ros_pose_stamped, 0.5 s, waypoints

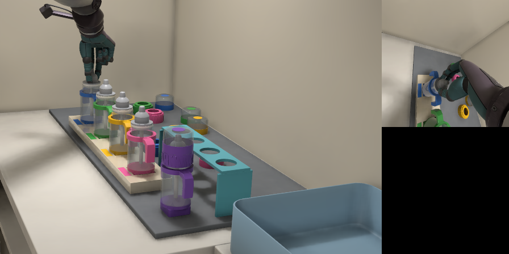R 546 209 958, 0 0 -100, 52 85 0, 23, tips 15 25 125, 24 64 125, 6 63 125, -10 43 56, -22 42 51. Base. Camera 102 -1340 1315, 41 87 -29, 91 -41 4
pose: {position: {x: 0.5459, y: 0.2089, z: 0.9583}, orientation: {x: 0.272, y: 0.962, z: 0.000, w: 0.001}}
gripper: {position: 0.0233}
thumb: {thumb_x: 0.0150, thumb_y: 0.0253, thumb_z: 0.1246}
index: {index_x: 0.0235, index_y: 0.0638, index_z: 0.1254}
middle: {middle_x: 0.0062, middle_y: 0.0635, middle_z: 0.1255}
ring: {ring_x: -0.0103, ring_y: 0.0426, ring_z: 0.0561}
little: {little_x: -0.0219, little_y: 0.0416, little_z: 0.0512}
base: {forward: 0.0000, left: 0.0000, turn_left: 0.000}

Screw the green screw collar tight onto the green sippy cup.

pose: {position: {x: 0.5470, y: 0.2094, z: 0.9889}, orientation: {x: 0.274, y: 0.962, z: 0.000, w: 0.000}}
gripper: {position: 0.0755}
thumb: {thumb_x: 0.0154, thumb_y: -0.0016, thumb_z: 0.1247}
index: {index_x: 0.0235, index_y: 0.0941, index_z: 0.1254}
middle: {middle_x: 0.0063, middle_y: 0.0941, middle_z: 0.1255}
ring: {ring_x: -0.0103, ring_y: 0.0407, ring_z: 0.0621}
little: {little_x: -0.0219, little_y: 0.0406, little_z: 0.0542}
base: {forward: -0.0001, left: 0.0001, turn_left: 0.000}
